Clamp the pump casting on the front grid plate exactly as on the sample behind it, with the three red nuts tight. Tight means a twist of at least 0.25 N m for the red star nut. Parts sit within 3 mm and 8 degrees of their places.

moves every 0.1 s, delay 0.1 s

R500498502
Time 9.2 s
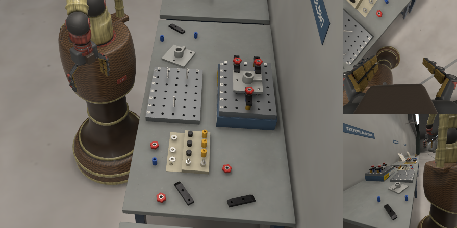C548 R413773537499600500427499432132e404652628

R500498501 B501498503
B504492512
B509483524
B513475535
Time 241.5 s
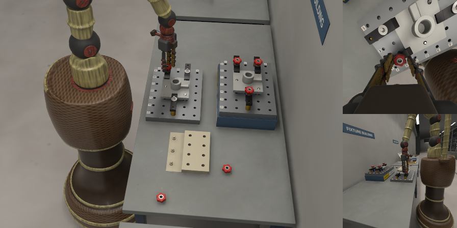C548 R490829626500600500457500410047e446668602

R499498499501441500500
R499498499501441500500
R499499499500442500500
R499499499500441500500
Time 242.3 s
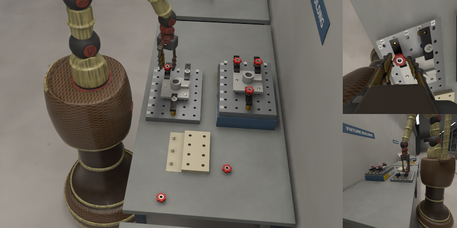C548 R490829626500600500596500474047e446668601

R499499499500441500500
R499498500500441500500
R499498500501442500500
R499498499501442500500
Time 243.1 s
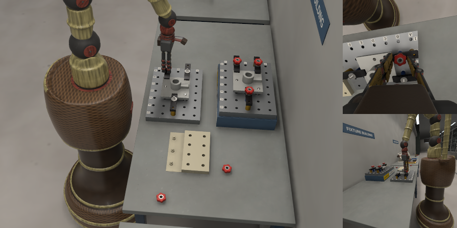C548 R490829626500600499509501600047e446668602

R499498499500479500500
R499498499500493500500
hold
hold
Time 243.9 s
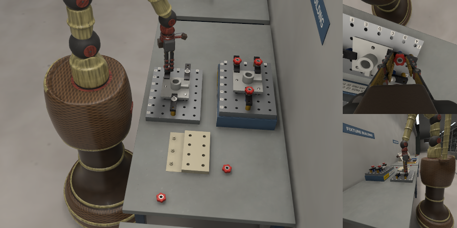C548 R490829627500600500474500597037e446668601

hold
R499498498500502499500
R499499498500515499500
R499499499500530500500
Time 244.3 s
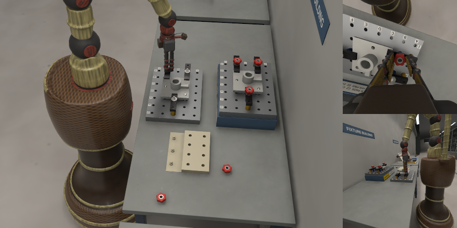C548 R490829627500600500475500597037e446668601

R499499499500544500500
R499499499500553500500
R499499499499558500500
R499499499499559500500
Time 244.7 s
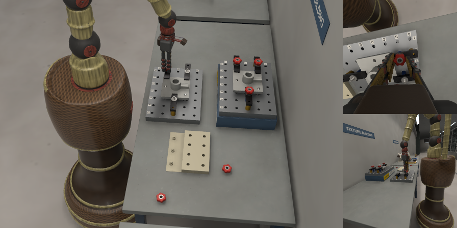C548 R490829627500600500534500594037e446668601

R499499499499559500500
R499499499499558500500
R499499499499558500500
R499499499499559500500
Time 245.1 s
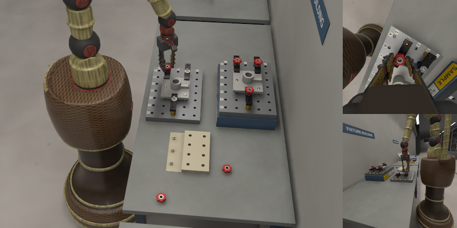C548 R490829626500600500594500534037e446668601

R499499499499559500500
R499499499500559500500
R500499499500559500500
R500499499500559500500
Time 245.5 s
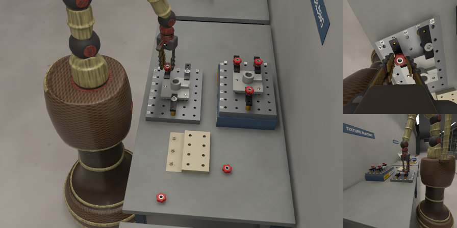C548 R490829626500600500586500450037e446668601

R500499499500559500500
R500499499500559500500
R500499499500559500500
R500499499500559500500
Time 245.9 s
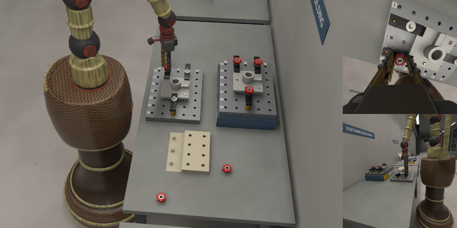C548 R490829627500600500517500401037e446668601

R500499499500559500500
R500499499499559500500
R500499499499559500500
R500499498499558500500
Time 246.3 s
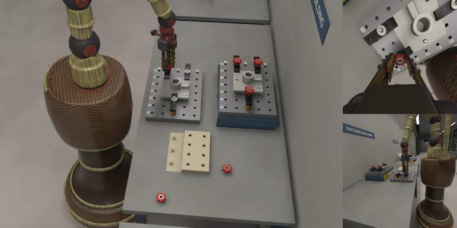C548 R490829627500600500435500424037e446668601

R500499498499558500500
R500499498499559500500
R500499498499559501500
R500499498499557501500
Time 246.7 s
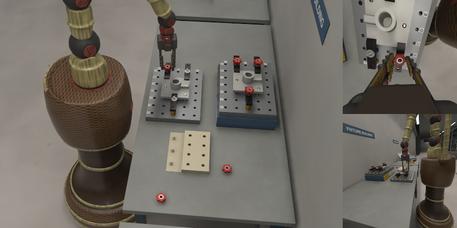C548 R490829627501600500400501501037e446668601

R499499498499549501500
R499499498500538501510
R499499498500522501500
hold
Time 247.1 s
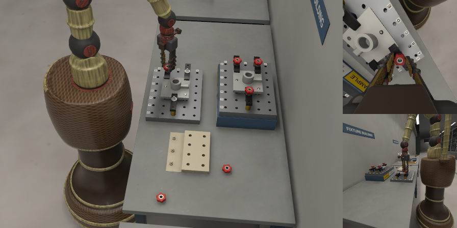C548 R490829627501600500426500567037e446668601

hold
hold
R499498499
hold
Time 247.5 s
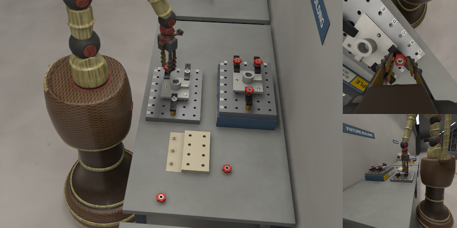C548 R490830626500600500431500572046e447668601

hold
hold
hold
R499499499500486499500
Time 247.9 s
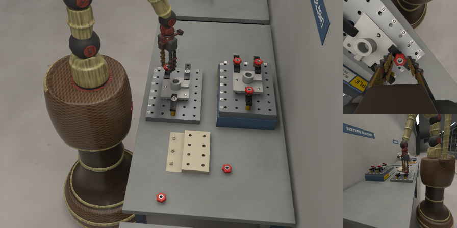C548 R490829627500600500430500572047e446668601

R499499499500469499500
R499498499500455500500
R499498499500447500500
R499498499501443500500
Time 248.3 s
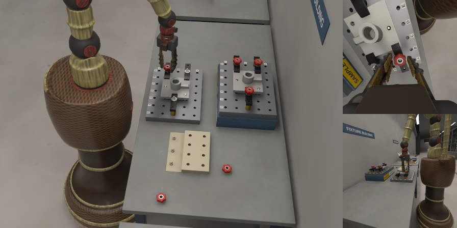C548 R490829627500600500404500529047e446668602

R499499499501441501500
R499498499500441500500
R499498499500441500500
R499498499500442500500
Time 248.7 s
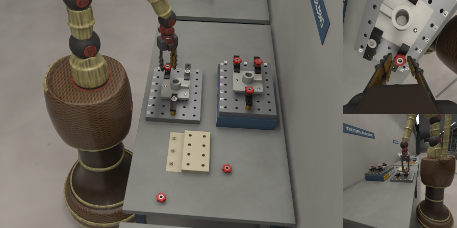C548 R490829627500600500416500446047e446668602

R499499499501442500500
R499499499501441500500
R499499499500441500500
R499498499500441500500
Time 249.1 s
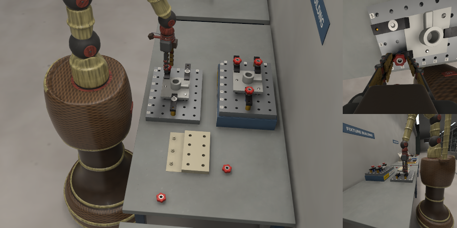C548 R490830626500600500488500401047e446668601

R499498499500442500500
R499498499501442500500
R499499499501441500500
R499499499500441500500
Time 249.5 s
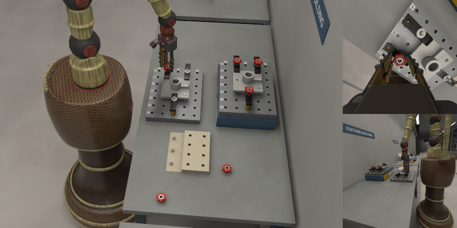C548 R490829626500600500568500427047e446668601

R500498499500441500500
R499498500500442500500
R499498500501442500500
R499499499501441500500
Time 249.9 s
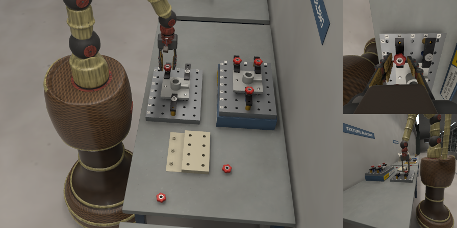C548 R490830627500600500600500506047e446668602

R499498499501441500500
R499498499500442499500
R499498499500442499500
R499499499500441500500
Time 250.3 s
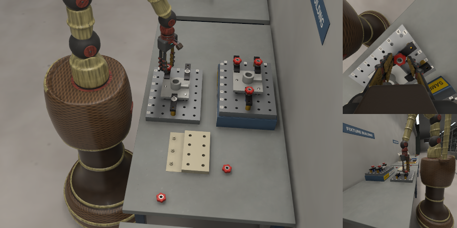C548 R490829626500600500560500580047e446668601

R499499499501443500500
R499498499501451500500
R499498499500462500479
R499498500500479500500
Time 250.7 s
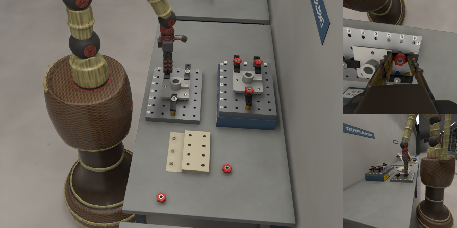C548 R490829626500600500486500599047e446668601

R499499500500493500500
hold
hold
hold
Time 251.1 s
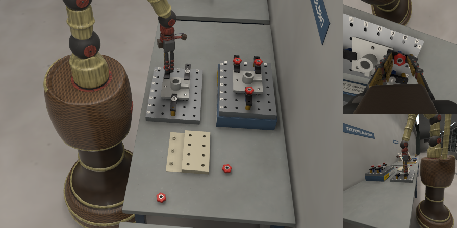C548 R490830627500600500474500597047e446668602

hold
R499498499
hold
hold
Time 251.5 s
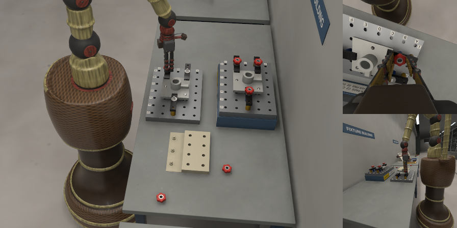C548 R490830627500600500474500597037e446668602

hold
hold
R499498499500502500500
R499498499500515500500
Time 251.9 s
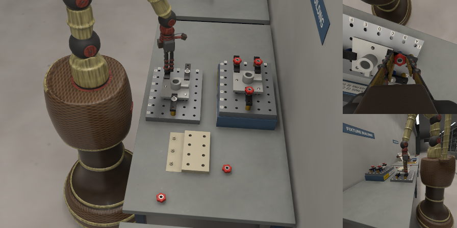C548 R490830627500600500475500597037e446668602

R499498498500530500500
R499498499500544500500
R499498499500553500500
R499498499500557500500
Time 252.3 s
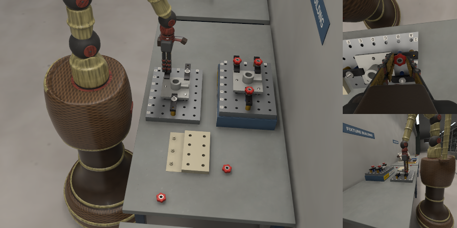C548 R490830627500600500525500597037e446668601

R499498499500559500500
R499498499499559500500
R499498499499559500500
R499498499499559500500
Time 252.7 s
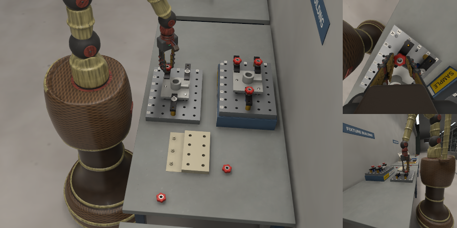C548 R490830627500600500590500544037e446668601

R499498499499558500500
R499498499499558500500
R499498499500559500500
R499498499500559500500
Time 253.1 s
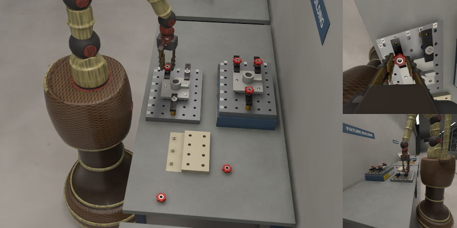C548 R490830626500600500591500459037e446668602

R500498499500559500500
R500498499500559500500
R500498499500559500500
R500498499500559500500
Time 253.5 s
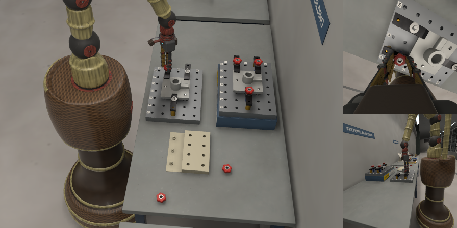C548 R490830627500600500527500404037e446668601

R500498499499559500500
R500498499499559500500
R500498499499559500500
R500498499499558500500
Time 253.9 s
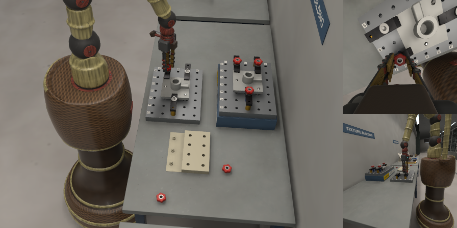C548 R490830627500600500443500418037e446668601

R500498499499558500500
R500498499499559500500
R500498499499559500500
R500498498499559501500
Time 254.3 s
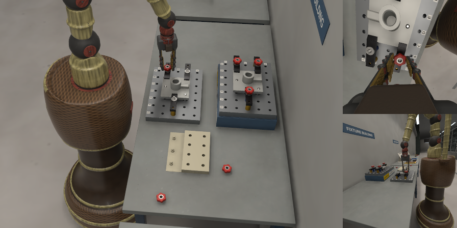C548 R490830627501600501400501491037e446668601

R500498498499557501500
R500498498499549501500
R499498498500538501510
R499498498500521500500
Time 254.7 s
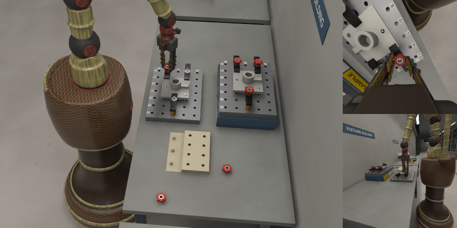C548 R490830627500600500423500563037e447668602

R499498498500507500500
hold
R499498499
hold
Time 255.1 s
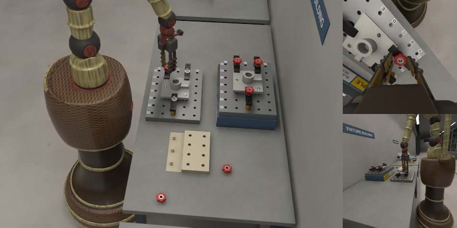C548 R490830626500600500431500572047e446668601

hold
hold
hold
R499499499500486500500
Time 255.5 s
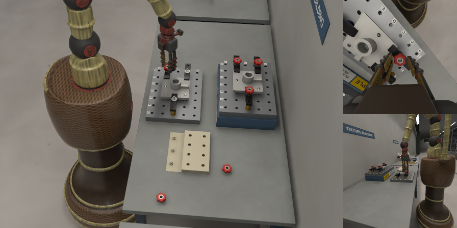C548 R490830627500600500431500572047e446668602

R499499499500469500500
R499498499500455500500
R499498499500447500500
R499498499500443500500
